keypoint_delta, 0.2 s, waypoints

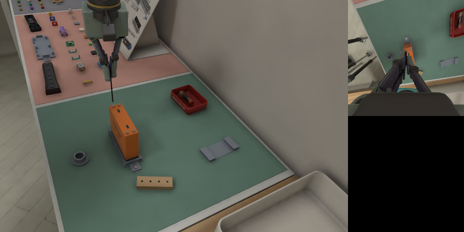R -120 342 530, 0 100 1, 96 0 27, 2. Base. Camera 551, 6 66 75, 100 -9 0

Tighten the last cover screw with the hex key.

R497499498514501487484501508 B500500500
